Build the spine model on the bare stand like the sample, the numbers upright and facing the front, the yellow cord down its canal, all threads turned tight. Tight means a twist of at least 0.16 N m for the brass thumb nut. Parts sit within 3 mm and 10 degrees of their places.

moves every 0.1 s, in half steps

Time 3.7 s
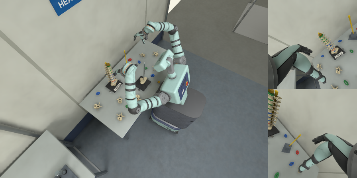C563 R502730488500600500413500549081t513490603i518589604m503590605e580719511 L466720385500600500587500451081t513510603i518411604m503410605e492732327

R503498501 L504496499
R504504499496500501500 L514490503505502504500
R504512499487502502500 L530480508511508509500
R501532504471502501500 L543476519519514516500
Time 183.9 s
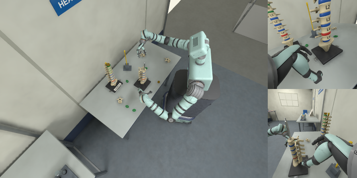C563 R509761473531573439411499454041t513503605i513575605m506537562e577768528 L510815401535585539573502431042t513498598i513423599m505463562e570798328

B500508492
R503496498 B500516484
B501525475
L500498493 B501533466
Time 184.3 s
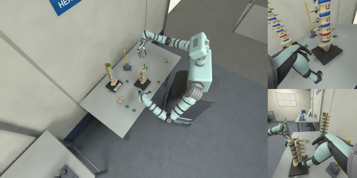C563 R510761474528573438409498458041t513503605i513575605m506537562e580768524 L509815401536586537569501428042t513498598i513423599m505463562e564798325

B501540459
B502547452
B503553446
B503558440
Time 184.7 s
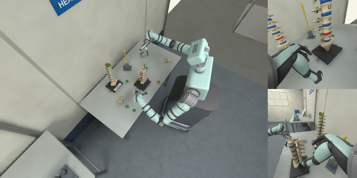C563 R515761472518573434404498471041t513503605i513575605m506537562e591768512 L502814401541586531558502419042t513498598i513423599m505463562e546798317

B504562436
B504565433
B504568430
B505569429
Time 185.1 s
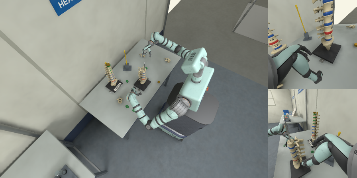C563 R520761469505573432400498492041t513503605i513575605m506537562e603768493 L494815402547586522540502409042t513498598i513423599m505463562e520798311

B505569429
B505568430
B504566431
B504563435
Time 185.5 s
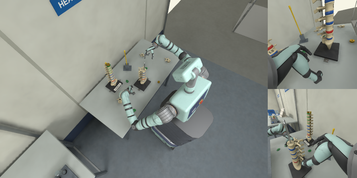C563 R524761465492573433401499511041t513503605i513575605m506537562e611768471 L485815404550585513522502403042t513498598i513423599m505463562e491798311

B503559439
B503554444
B503549450
B502542457
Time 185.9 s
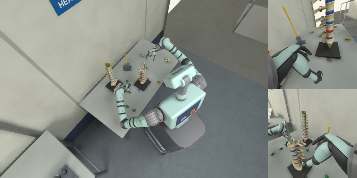C563 R528761461479573436405499530041t513503605i513575605m506537562e614768452 L478815409552585503502502400042t513498598i513423599m505463562e468798315

B501535464
B501527472
B500519481
B500510490
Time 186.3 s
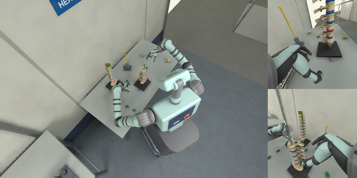C563 R529761459473573438408499538041t513503605i513575605m506537562e615768442 L474815411552585498494502400042t513498598i513423599m505463562e456798319

hold
hold
hold
hold
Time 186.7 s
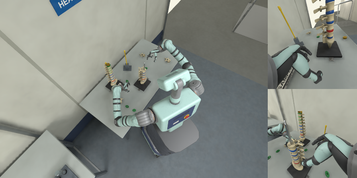C563 R530761459472573438408499539041t513503605i513575605m506537562e615768441 L475815412552586498493502400042t513498598i513423599m505463562e456798319

hold
R512508499500508500500 L497504509499494498500
R529524504500516500500 L495512525498486497500
R548540510498526501500 L493518539497476495500
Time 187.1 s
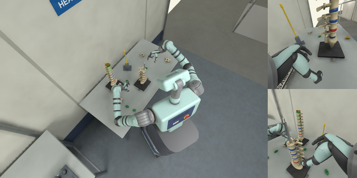C563 R532764459469573440410499544041t513503605i513575605m506537562e619770440 L474816414553585499498501400042t513498598i513423599m505463562e457799321

R560552512498534504500 L485524549498468494500
R573564515498542504500 L479528558499460496500
R582574516498546501500e584564435 L475530566499454496500
R583576515498548501500e572564425 L475528566501452497500
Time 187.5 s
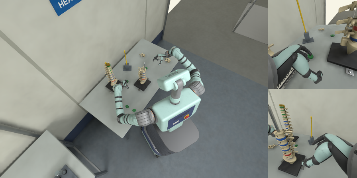C563 R547778463450572451428498570041t513503605i513575605m506537562e637783429 L470823428555582513526498403042t513498598i513423599m505463562e462802328

R578574514499546503500 L474526561503454501500
R564562512499538503500 L479524551504462502500
R552550508498532501500 L485524542504470502500
R536534507498524501500 L492522530502480503500
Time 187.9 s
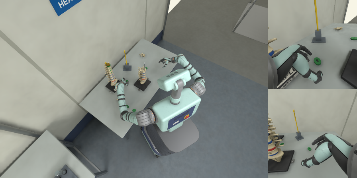C563 R561792467436570468453497588041t513503605i513575605m506537562e649793413 L465829440550582529552499415042t513498598i513423599m505463562e468804335

R524522503500514500500 L498518518501488502500
R512510499500506500500 L501508509
hold
hold
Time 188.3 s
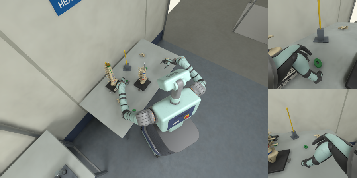C563 R564796468434570472459497591041t513503605i513575605m506537562e650795409 L465832443548582532556500417042t513498598i513423599m505463562e471805337

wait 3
R499496498 L498496497
hold
L499496498
hold
hold
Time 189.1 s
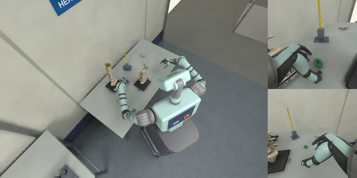C563 R564796468434570472458497591041t513503605i513575605m506537562e650795410 L464832443548582532556500417042t513498598i513423599m505463562e471805337

L505512507500496500500t500498498i500503497
L509526513501494502500t500495494i500505494
R499498498 L512532514501494502500i500505494
L512532514t500496495i500505495
